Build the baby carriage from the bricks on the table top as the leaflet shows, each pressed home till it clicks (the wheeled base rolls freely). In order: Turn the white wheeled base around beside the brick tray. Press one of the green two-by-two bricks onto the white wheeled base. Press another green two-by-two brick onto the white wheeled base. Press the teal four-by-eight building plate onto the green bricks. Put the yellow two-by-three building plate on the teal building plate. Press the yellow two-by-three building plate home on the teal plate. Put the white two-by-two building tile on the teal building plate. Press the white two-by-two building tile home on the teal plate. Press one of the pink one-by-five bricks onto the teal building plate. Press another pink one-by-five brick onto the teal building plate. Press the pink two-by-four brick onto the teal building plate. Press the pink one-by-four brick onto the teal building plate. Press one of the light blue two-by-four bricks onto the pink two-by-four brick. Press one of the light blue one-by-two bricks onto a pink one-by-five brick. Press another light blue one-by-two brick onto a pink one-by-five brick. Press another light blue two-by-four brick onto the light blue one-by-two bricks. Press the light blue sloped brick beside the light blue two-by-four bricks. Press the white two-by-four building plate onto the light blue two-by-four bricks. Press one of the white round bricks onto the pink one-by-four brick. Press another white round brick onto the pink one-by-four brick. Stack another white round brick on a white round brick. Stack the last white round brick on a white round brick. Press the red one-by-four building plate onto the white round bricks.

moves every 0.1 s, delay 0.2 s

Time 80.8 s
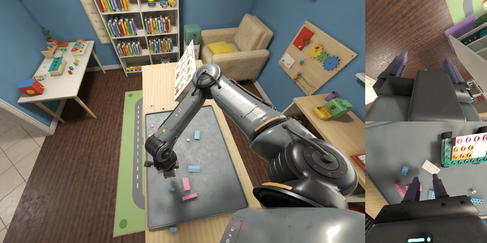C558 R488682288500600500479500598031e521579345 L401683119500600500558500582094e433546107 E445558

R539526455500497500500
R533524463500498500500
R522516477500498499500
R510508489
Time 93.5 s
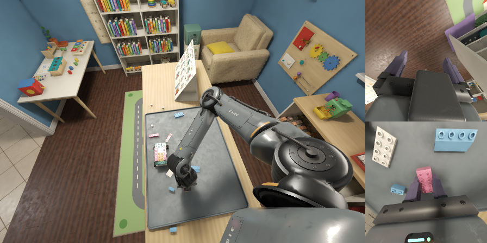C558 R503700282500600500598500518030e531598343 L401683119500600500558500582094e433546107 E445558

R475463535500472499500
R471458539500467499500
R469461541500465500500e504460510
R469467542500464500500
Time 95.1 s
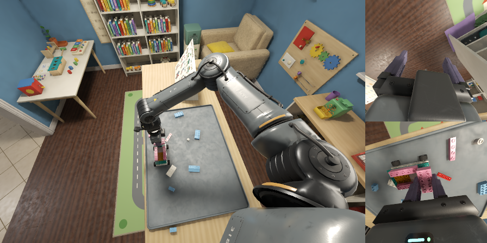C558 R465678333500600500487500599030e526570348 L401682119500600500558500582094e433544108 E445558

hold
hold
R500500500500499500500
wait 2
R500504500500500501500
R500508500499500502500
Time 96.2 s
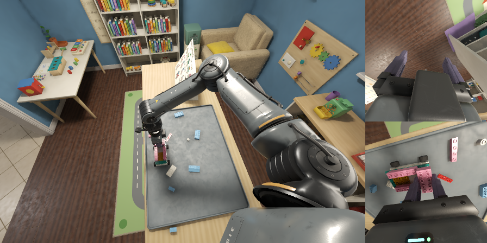C558 R465681333498600499486501599030e526572348 L401682119500600500558500582094e433544108 E445558

hold
R500502499
R499502500
R500502500
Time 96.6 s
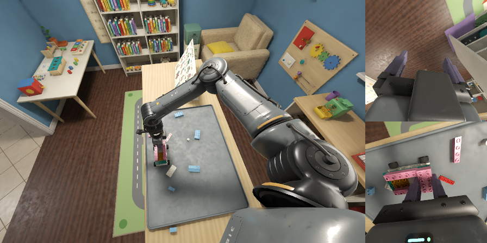C558 R465684333498600499486500599030e527573348 L401682119500600500558500582094e433544108 E445558

R502505499
R503507498499500499500
R503507498
hold
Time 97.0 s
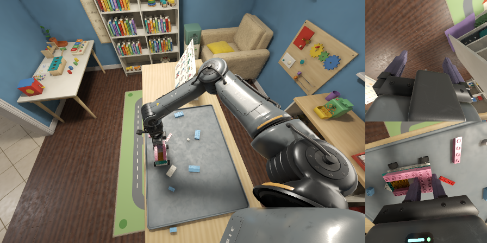C558 R465685333498600499486500599030e526574348 L401682119500600500558500582094e433544108 E445558

hold
hold
hold
R504510498
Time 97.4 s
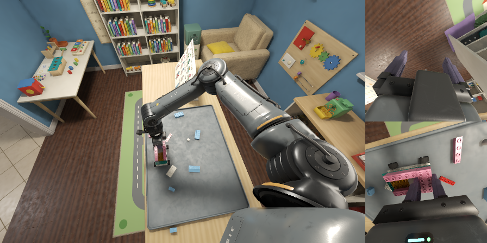C557 R465685333498600499486501599030e526574348 L401682119500600500558500582094e433544108 E445558

R505513498
R505514497
R506513497
R506514497
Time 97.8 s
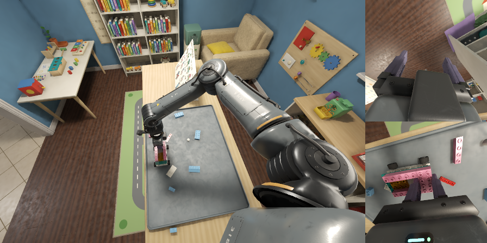C557 R465685333498600499486501599030e526575348 L401682119500600500558500582094e433544108 E445558

hold
hold
R503507498499500499510
R501502500500500500506
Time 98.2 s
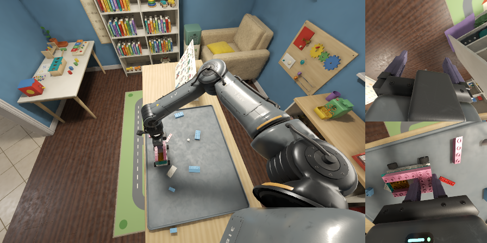C557 R464690329498600499486501599030e525579343 L399686115500600500558500582094e432548103 E445558

R501501501
hold
hold
hold
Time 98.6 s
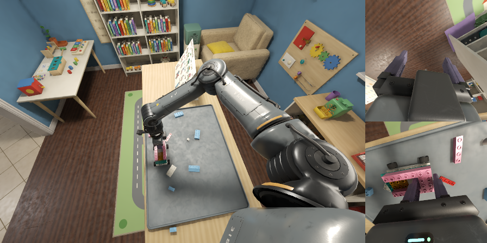C558 R465685333498600499486501599036e526574348 L401682119500600500558500582094e433544108 E445558

hold
R500496500
R499491500
R498484502
R496479507500500500495
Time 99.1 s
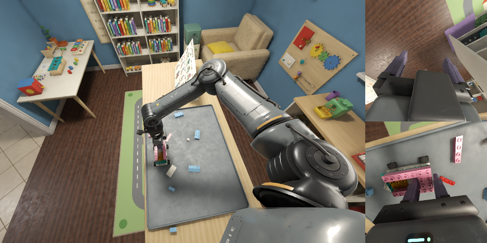C558 R465684333498600499486501599036e527573348 L401682119500600500558500582094e433544108 E445558

R488481518
R481490529500499499500
R476503536500499498500
R475514538
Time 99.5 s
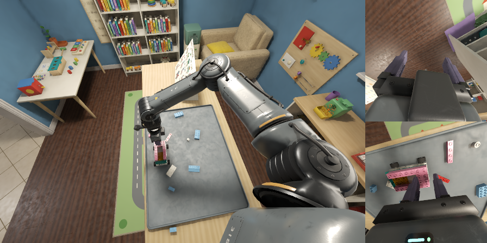C558 R462677339498600499486501599036e525570348 L401682119500600500558500582094e433544108 E445558

R480523530
R487528520501499500500
R494528510
R498523503
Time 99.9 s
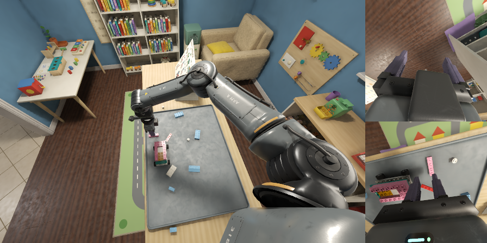C558 R452684353500600499486501599031e513577341 L401682119500600500558500582094e433544108 E445558

R500515501
R500507500
R500502500
R500501500
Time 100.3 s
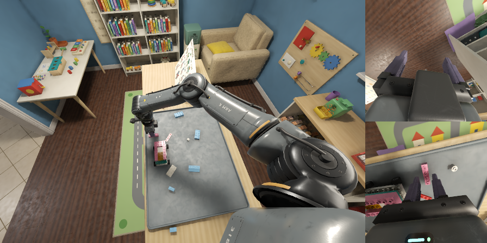C558 R451692355500600499485501599031e511581338 L401682119500600500558500582094e433544108 E445558

hold
hold
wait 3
R500505500
R500510500
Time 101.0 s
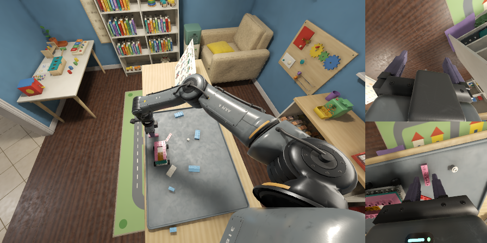C558 R451692355500600500485500599031e511582338 L401682119500600500558500582094e433544108 E445558

R500514500
R499513500500500500469
R499509500
R500504500
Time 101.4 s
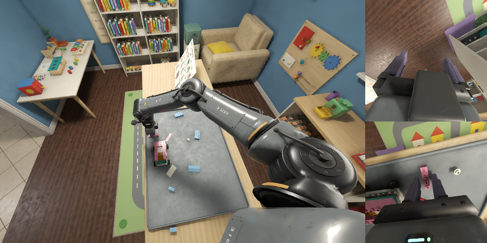C558 R451698355500600500485501599031e509585336 L401682119500600500558500582094e433544108 E445558

R500501500
hold
hold
hold
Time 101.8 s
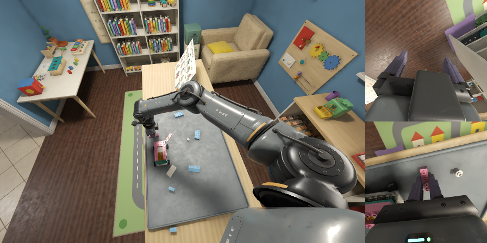C558 R451699355500600500485500599015e509586335 L401682119500600500558500582094e433544108 E445558

hold
R500497500
R500492500
R500479500
R502467496
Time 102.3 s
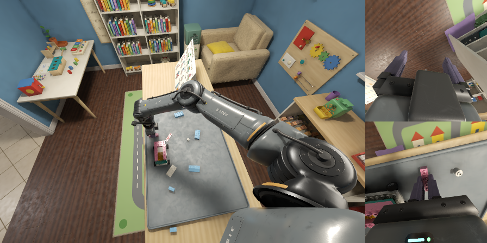C558 R451697355500600500485500599014e509585336 L401682119500600500558500582094e433544108 E445558

R506459486e516468517
R511456472e522465517
R517462456
R521472443500501499500
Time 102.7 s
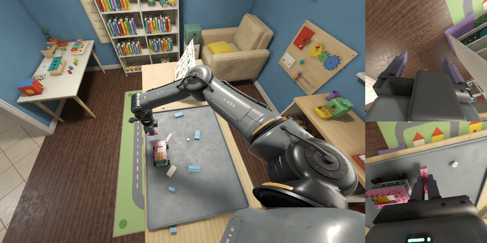C558 R453680348500600500485500599014e517572343 L401682119500600500558500582094e433544108 E445558

R524485437
R524496437
R521506443
R518512452
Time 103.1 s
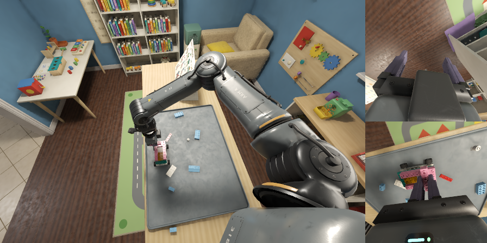C558 R463672322500600501486499599014e523568347 L401682119500600500558500582094e433544108 E445558

R512511468
R506508484
R502505494
hold
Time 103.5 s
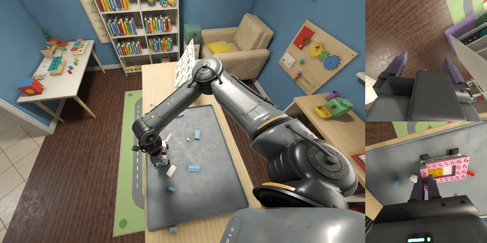C558 R469676307500600500486500599014e520572345 L401682119500600500558500582094e433544108 E445558

R500500500
hold
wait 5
R500504500
R500508500e498502499
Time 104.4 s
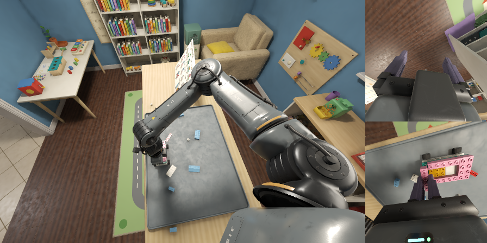C558 R469677307500600500486500599014e520573345 L401682119500600500558500582094e433544108 E445558

R500511499e498503499
R500511500e499505499
R500509500e499504499
R500506501
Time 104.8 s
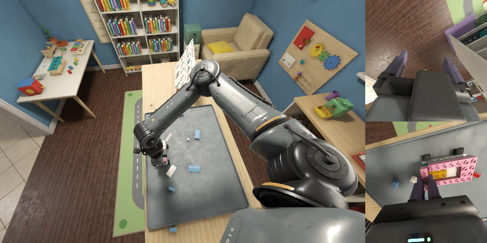C558 R469681307500600500486500599014e519574345 L401681119500600500558500582094e433544108 E445558

R499503501
R499502501
R500502500
R500502500
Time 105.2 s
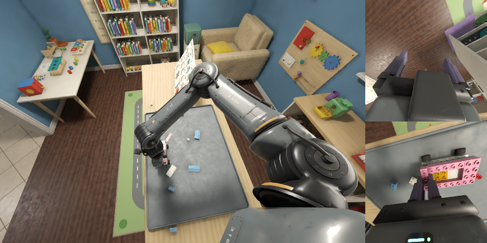C558 R469683307500600500486500599014e519575344 L401682119500600500558500582094e433544108 E445558

R501503500
R501504500
R501504499
hold
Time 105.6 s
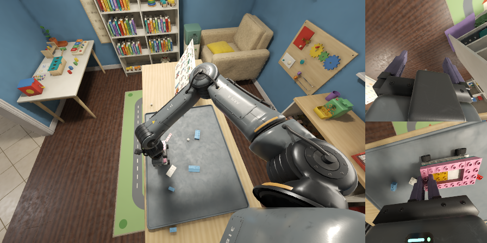C558 R469684307500600500486500599014e519576344 L401682119500600500558500582094e433544108 E445558

hold
hold
hold
R502506499
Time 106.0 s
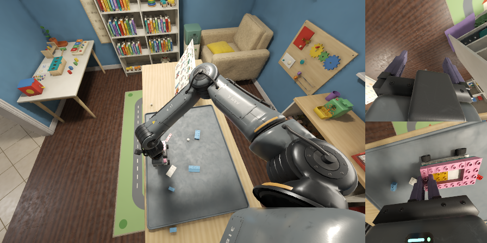C558 R469684307500600500486500599014e519576344 L401682119500600500558500582094e433544108 E445558

R502508499
hold
hold
hold
R501503500500500499510
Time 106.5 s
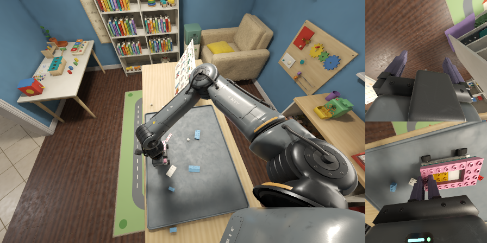C558 R469684307500600500486500599014e519576344 L401682119500600500558500582094e433544108 E445558

R501501500500500500506
hold
hold
hold
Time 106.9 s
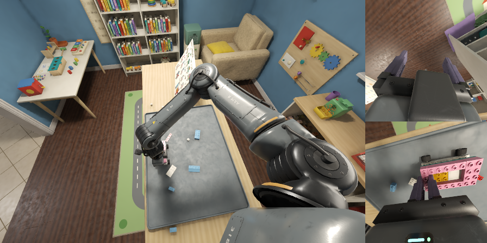C558 R469684307499600500486500599024e519576344 L401682119500600500558500582094e433544108 E445558

hold
R500500500
hold
hold
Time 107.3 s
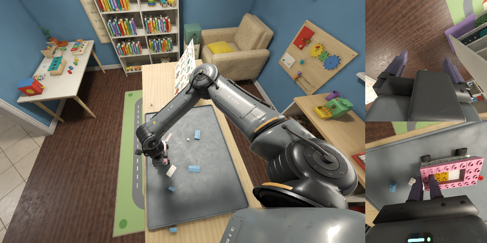C558 R469685307500600500486500599020e519576344 L401682119500600500558500582094e433544108 E445558

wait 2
R500495500
R500490501500500500527
R502486508
R504486518500499500500
R508491535500497500500
